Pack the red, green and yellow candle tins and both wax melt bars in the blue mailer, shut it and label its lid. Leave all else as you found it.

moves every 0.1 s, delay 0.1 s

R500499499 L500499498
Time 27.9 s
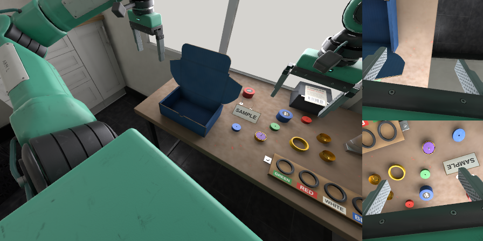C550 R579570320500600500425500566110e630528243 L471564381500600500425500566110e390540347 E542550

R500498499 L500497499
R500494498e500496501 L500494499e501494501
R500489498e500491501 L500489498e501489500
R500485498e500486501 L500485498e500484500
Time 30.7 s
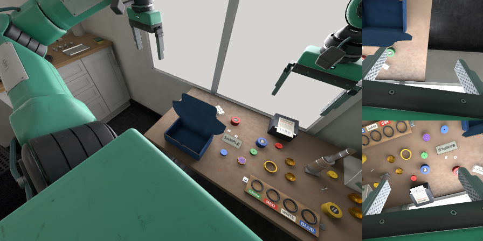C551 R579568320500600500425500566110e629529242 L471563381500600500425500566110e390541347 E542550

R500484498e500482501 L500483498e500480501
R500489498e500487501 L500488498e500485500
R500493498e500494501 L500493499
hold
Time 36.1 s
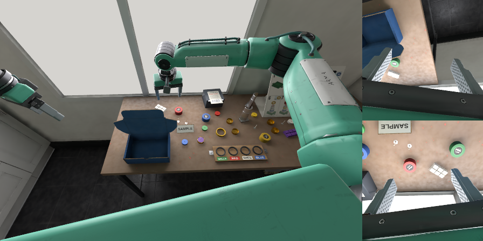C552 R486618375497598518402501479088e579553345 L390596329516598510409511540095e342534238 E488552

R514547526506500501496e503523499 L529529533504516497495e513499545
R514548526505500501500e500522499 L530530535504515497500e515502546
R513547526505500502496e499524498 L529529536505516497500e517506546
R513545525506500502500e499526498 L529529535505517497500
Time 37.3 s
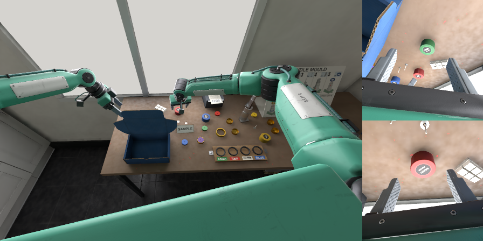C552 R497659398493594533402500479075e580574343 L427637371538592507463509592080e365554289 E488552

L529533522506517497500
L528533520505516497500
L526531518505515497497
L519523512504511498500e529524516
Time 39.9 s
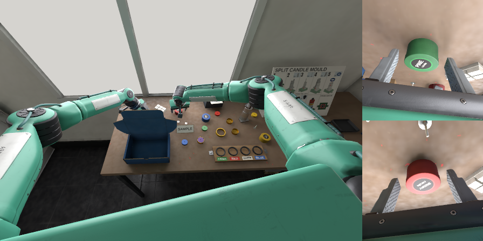C552 R495674404493594534402500480075e573583342 L453675385547588500500500600074e395585306 E488552

hold
R500499499
R500499498500500500472 L499498498500500500472
hold
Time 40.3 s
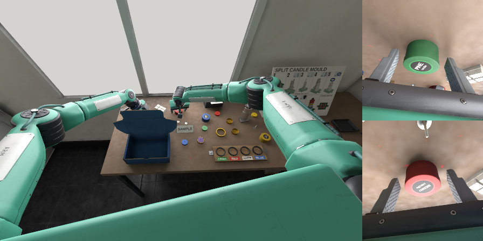C552 R495675404493594534402500480074e572584342 L454676385547588500500500600074e397586307 E488552

R500499499
hold
hold
R500499499500500500495 L501499499501500500495
hold
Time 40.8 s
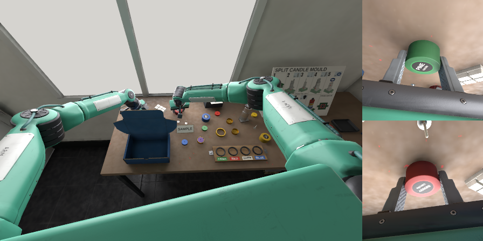C552 R495676404493594534402500480050e572584342 L454676385547588499500501600050e397586306 E488552

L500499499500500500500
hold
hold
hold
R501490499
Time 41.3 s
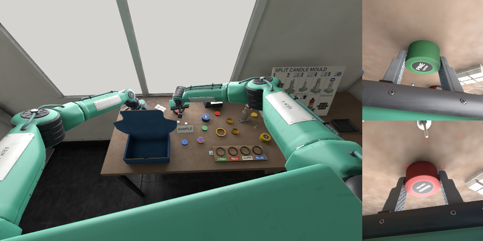C552 R495676404493594534402500480050e572584342 L454676385547588499500500600050e397587307 E488552

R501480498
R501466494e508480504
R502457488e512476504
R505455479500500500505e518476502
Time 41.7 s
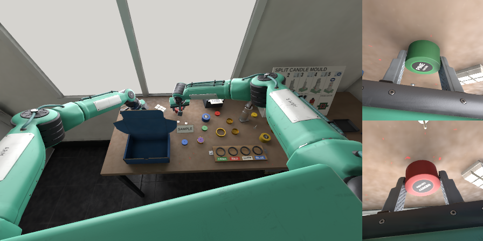C552 R495668403493594534402500480051e575579343 L454676385547588499500501600050e397586306 E488552

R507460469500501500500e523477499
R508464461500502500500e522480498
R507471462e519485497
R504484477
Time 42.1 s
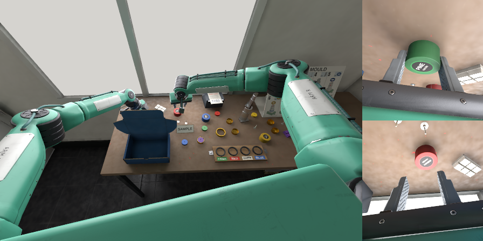C552 R498650392493594535402500481046e585569343 L454676385547588500500500600050e397587307 E488552

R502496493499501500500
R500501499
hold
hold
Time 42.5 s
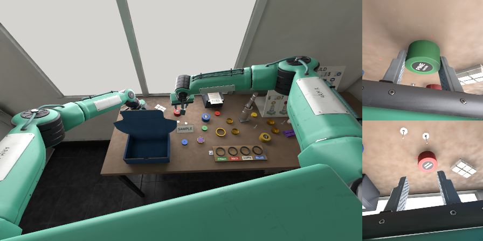C552 R499647386494594534402500482046e588567342 L454676385547588499500501600050e397587307 E488552

R499505503500500500506
R497512508500499500519
R494522514
R491530520500498500509
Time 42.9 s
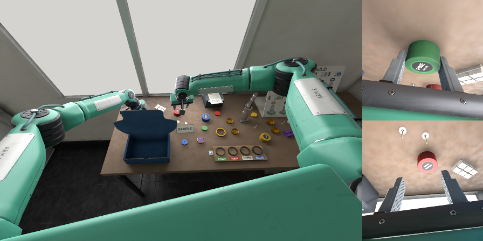C552 R498649388493594534402500482066e586568342 L454676385547588500500500600050e397587307 E488552

R491537521e475522502
R492538521501499500500e474522501
R495533516501499500500e477522500
R498526510e483518499
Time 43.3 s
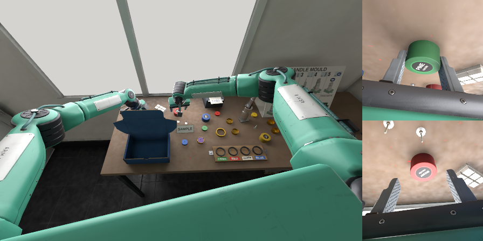C552 R495665397493594533402500480075e577577343 L454676385547588499500501600050e397587306 E488552

R499518506
R499512504
R500508502
R500505500
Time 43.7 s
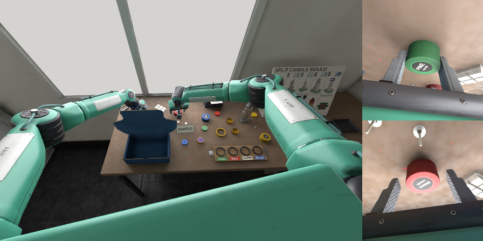C552 R494674401493594533402500479075e573582342 L454676385547588500500500600050e397586306 E488552

R500502500
hold
hold
R500498499500500500469
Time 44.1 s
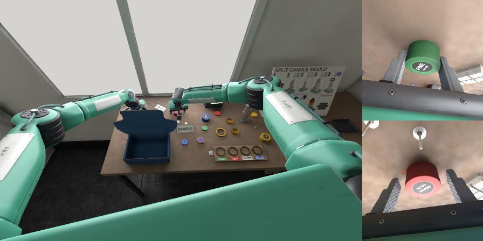C552 R494676402493594534402500479075e572584342 L454676385547588500500500600050e397586307 E488552

hold
hold
hold
hold
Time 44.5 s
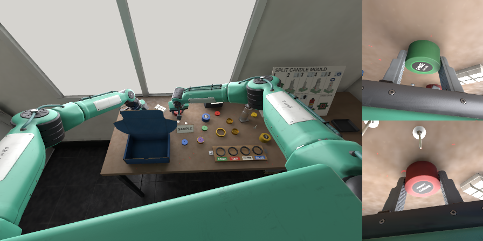C552 R494675402493594533402500479050e572584342 L454676385547588500500500600050e397586307 E488552

hold
R500499499500500500492
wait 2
R500490498
R501479497
R503465493
R507457486e517475503
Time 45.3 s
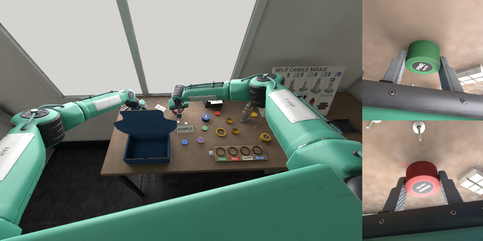C552 R494670401493594533402500479050e573581342 L454676385547588499500501600050e397586306 E488552

R513458475500501500500
R518465463500502500500
R521473456500503500500
R522477453e529485493
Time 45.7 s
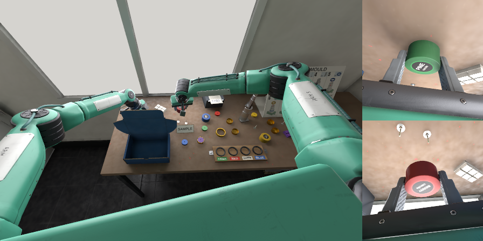C552 R500653389493594534402500481050e585571342 L454676385547588500500500600050e397586307 E488552

R518481451499502499500
R514484448499502499500
R509488445499502500500
R504490444500503500500e508500497
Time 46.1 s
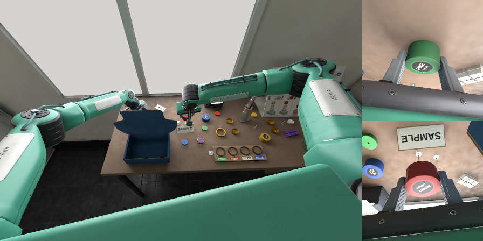C552 R507646368494594534401500484050e597566339 L454676385547588499500500600050e397587307 E488552

R495494446e492500503
R483497449499502499500
R470500456499502499500
R459502463500502500500
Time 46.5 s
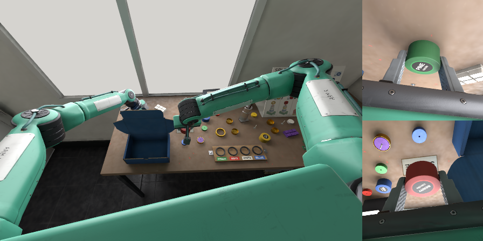C552 R503644346496594534401500488050e596567339 L454676385547588500500500600050e396587307 E488552

R452503471500503500500e444513513
R450504478500503500500e440512509
R448504483500502500500e441512505
R447505485500502501500e443512501
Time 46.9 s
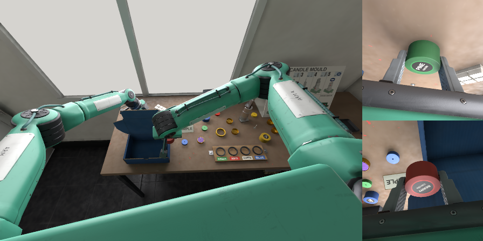C552 R483646335498594534400501492050e573573344 L454676385547588500500500600050e397587307 E488552

R447505487500502501500e444512497
R447505489500502500500e445511494
R449505490500502500500e448510491
R454504491e456508490
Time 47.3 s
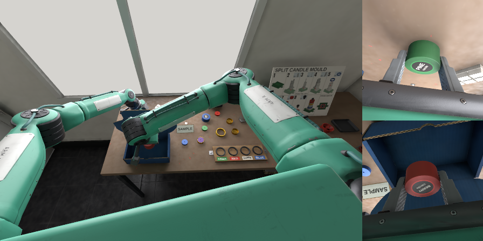C552 R460648330499594534400501495050e548577344 L454676385547588500500500600050e397586307 E488552

R465503493501501501500
R479502496
R491500498
R498499499
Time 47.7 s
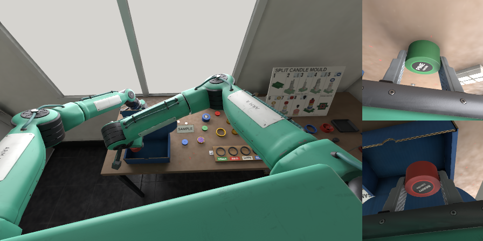C552 R446650328499594534400501497050e533580340 L454676385547588500500500600050e397587307 E488552

hold
hold
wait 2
R503499500
hold
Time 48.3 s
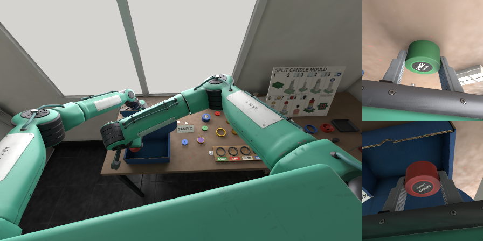C552 R446650328499594534400500496050e532581340 L454676385547588499500500600050e397587307 E488552

hold
hold
R500506499
R500515500
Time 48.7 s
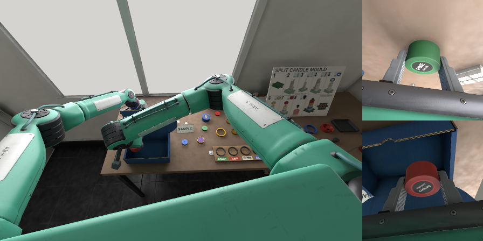C552 R446650328499594534400500496050e533581340 L454676385547588499500500600050e397587307 E488552

R500523500
R501528500e498515495
R501530499e498515495
R501530499e499514495
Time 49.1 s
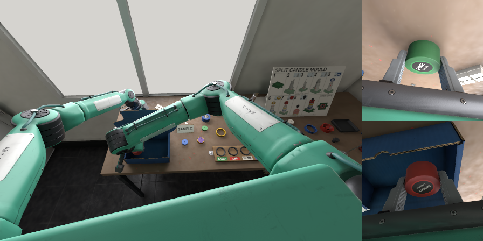C552 R446661328499594535400501496050e532586338 L454676385547588499500500600050e397587307 E488552

R501527499
R501523499
R501517499
R501510499
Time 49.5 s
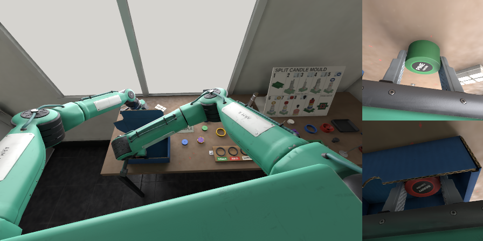C552 R446672328499594535400500496050e531592336 L454676385547588499500500600050e397587307 E488552

R501504499
hold
R501499499
hold
R501499499499500500510 L501498499500500500492
L501493499
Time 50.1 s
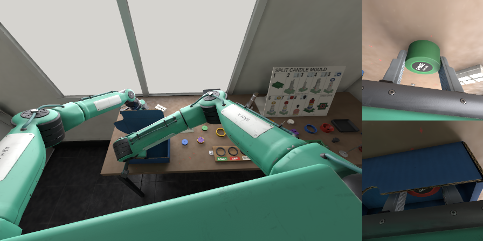C552 R446675328499594534400500496050e531594335 L454676385547588500500500600050e397587307 E488552

L501486498
L498475498
R501497499 L495467498
R501490499 L487466498500496500500e483479497
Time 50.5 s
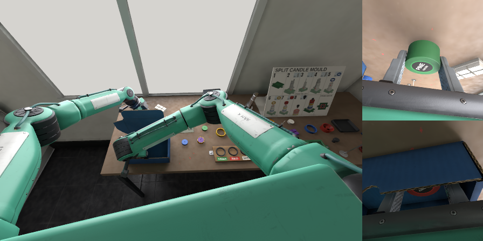C552 R446675328499594534400500496060e531594335 L454670385547588500500500600050e394583306 E488552

R502480500 L479469497500492500500
R507467501e508480510 L469474496500489500500
R515460502500500500503 L464481496499487500500
R531466504501499500500 L461485495499486500500
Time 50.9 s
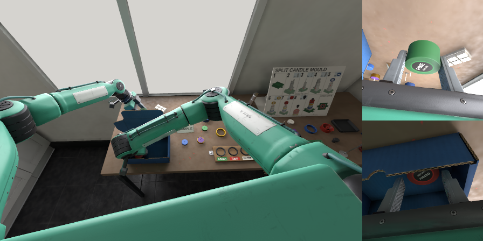C552 R447667328499594534400500496060e533589337 L445658384547588505490500600050e383574302 E488552

R546481506e544486514 L461487495500487500500e476489482
R554491508500499500500e551488511 L462489492500486500500e474488480
R555495508499499500503e553490508 L463490487500485500500e474489477
R556498507e555492505 L465492480500485500500e473489473
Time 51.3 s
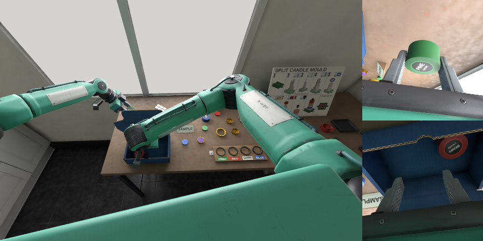C552 R464657331498594534400500495063e550582343 L427652382545588514470501595050e371569294 E488552

R556499506500499500500e555491501 L469492476500486500500
R555499506500498500500e557490498 L476494473500486500500
R555499507500498499505e555491494 L482496471500485500500
R555500507e556490491 L485499466499485501500
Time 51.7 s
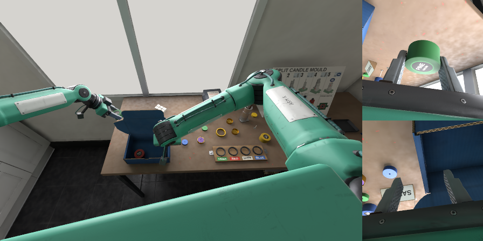C552 R488656334497594534400499493066e574578344 L414650373541588524449500586050e359562281 E488552

R555501507500499500500e556488487 L487499464499486501500
R556501507500498500500 L490501460500486500500
R555501506500498500504 L495501458500485500500
R554501506e553487475 L501501460500485500500e486499473
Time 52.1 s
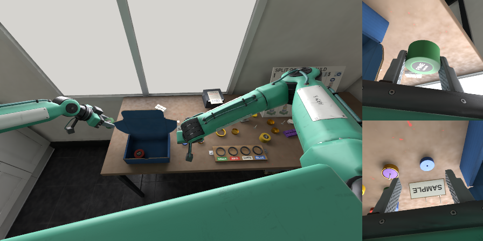C552 R511657338496594534400500490071e599573338 L407650358534588532432500573050e350556268 E488552

R555501507 L506501464500485500500e489506476
R554501507500499500500 L512501470500486500500
R555501507500498500503 L518501474499485500500
R555501507 L522499481499485500500
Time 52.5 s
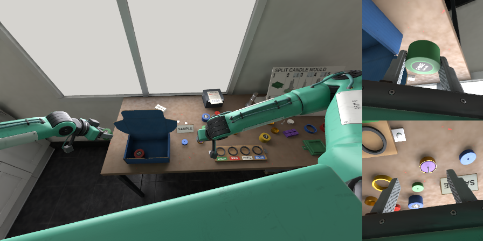C552 R534657341496594534401500488075e622568325 L409651343526588539417500556050e345557257 E488552

R555501506500499499500e540488459 L524499488500485500500
R554501506500499499500e535489458 L525499493500485500500
R554501507500499500505e533490455 L527499496500485500500
R554501507500499500500 L530498498500485500500
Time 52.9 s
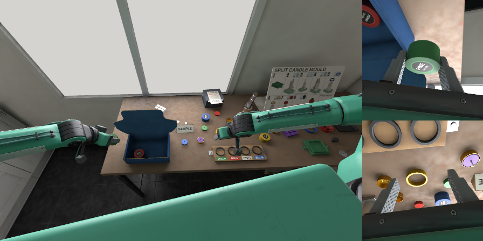C552 R557658344495594534401500486078e640564306 L419651338517589543407500537050e345561260 E488552

R554501507500499500500 L533498500501485500500
R554501506500499500500 L536497503501485500500e521514536
R554500506500498500504 L537498505500486500500e527512541
R555500507 L535498506500487500500e528511539
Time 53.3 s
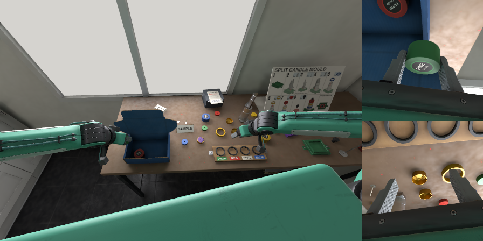C552 R581659347494594533401500484083e652561285 L433650338507588547401500515050e352567272 E488552

R554501506500499500500 L529498505500489500500
R553500506501499500500 L521498503500493500500
R553500506501498499504 L513499501500495500500
R552500506 L506499500
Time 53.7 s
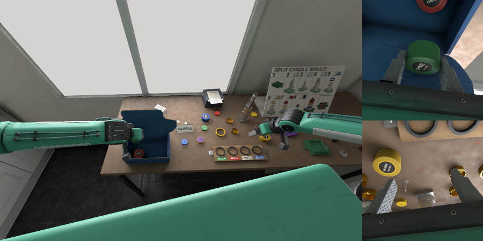C552 R605659350493594533402499482087e657560268 L446649340499588547400500499050e362572286 E488552

R553500506500499499500
R554500506500499500500
R553500506500498500504
R554501507
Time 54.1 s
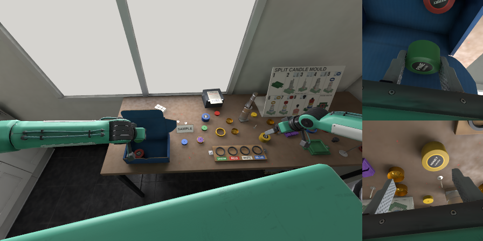C552 R628660353493594533402499480091e659559260 L448649341498588547400500497050e364573287 E488552

R552501507
R550500506501499499500
R546499505501498499500
R536499503
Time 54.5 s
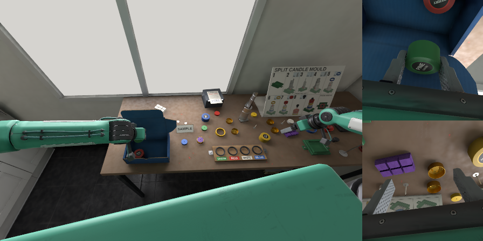C552 R651661356492594533402499478095e659559259 L447649341498588547400500497050e364572287 E488552

R522500502500499500503
R510499500
R503498499
R500498499
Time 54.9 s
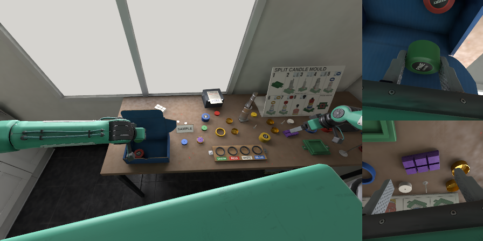C552 R662661358491594533403499476098e658559261 L447649341498588547400500497050e364572287 E488552

hold
hold
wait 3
R497498498
hold
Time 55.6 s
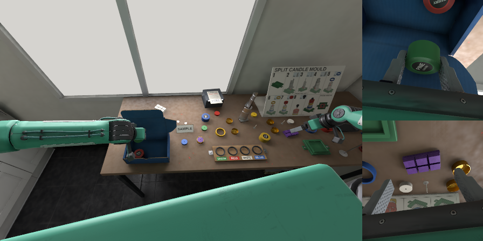C552 R662661358492594533403499477098e658559261 L447649341498588547400500497050e364572287 E488552

hold
hold
R499504501500500499496 L498506501
R499511504500500499490 L496515504
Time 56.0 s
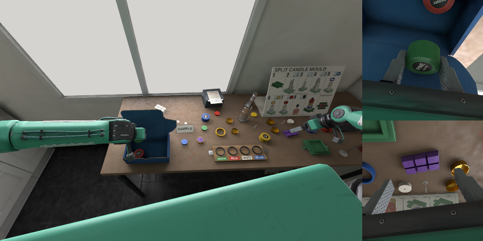C552 R662661358492594533403499477098e658559261 L447649341498588547400500497050e364572287 E488552

R499519507 L496524507e503511501
R498524508 L497528508e505513502
R498522507 L498529506e506515502
R499517505 L498530503e506515502
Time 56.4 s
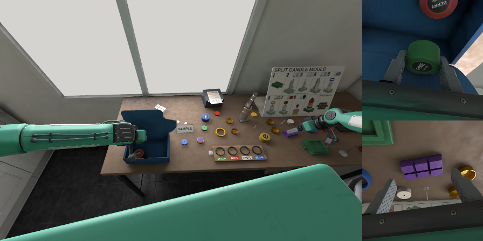C552 R661669361492594533403500477088e657560269 L446659344498588547400500497050e365577288 E488552

R499512503 L499528501
R498509502 L500523499
R498506502 L500518498
R499504501 L499511499
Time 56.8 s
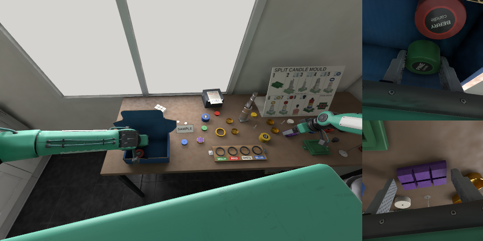C552 R661676363492594533403500477088e655562276 L446671345498588547400500497050e368584288 E488552

L499505499
L499501499
hold
R499498499501499500481
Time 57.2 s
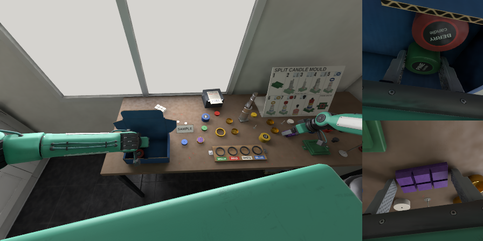C552 R661677363492594533403500477088e655562277 L446675345498588547400500497050e369586288 E488552

hold
R499498499500500500500
hold
hold
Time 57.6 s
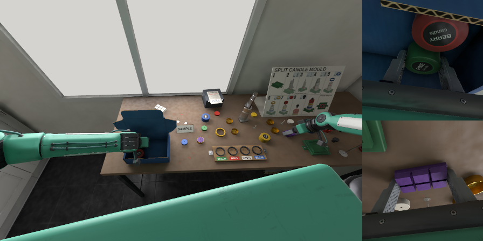C552 R661677363492594533403500476074e655562277 L446675345498588547400500497050e368586288 E488552

R499499499500500500493
R499499499500500500504
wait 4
R500490498 L500499499500500500510
R498479498
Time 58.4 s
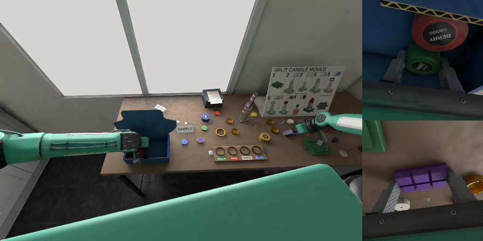C552 R661677363492594533403500476074e655562277 L446675345498588547400500497050e368586288 E488552

R490466498
R480460495 L499497498
R466467493500501500500 L499490496
R453480491500502500500 L499480493e495488500
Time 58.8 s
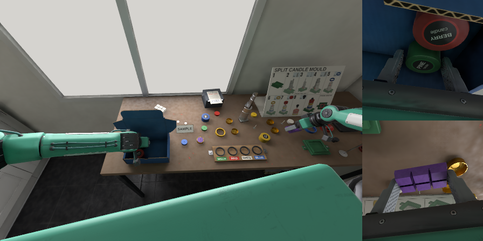C552 R655663362493594533403500477074e657560268 L446674345498588547400500497060e368586288 E488552

R447491491 L499467488500500499500e491480498
R446496490500501500500 L500459484499499498500e488478495
R445497489500502501500 L501464482495497494500e487480492
R445497489 L500474483490494490497e487486489
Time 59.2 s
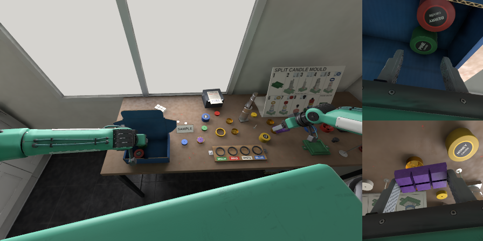C552 R633660359494594533402501479074e658559263 L446660340500589546400502496060e364579286 E488552

R445497490500501500500 L496480484488492487500e484487484
R445497490500502500500 L492483485487492486500
R445496489 L491486488487493487500
R446496489 L493489491488493487500
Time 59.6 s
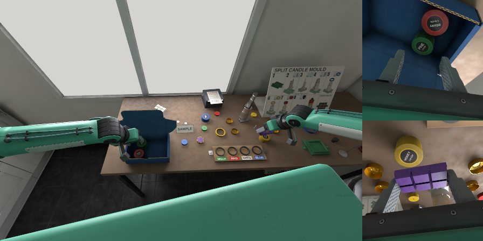C552 R610659355494594534402501482074e657559268 L444652333513595530403519483057e358573279 E488552

R447497490500502500500 L493492492488493487500
R446497490 L492492493488492487497
R445497490500502501500 L491491493488492487500
R446497489e484507538 L490490493488493487500
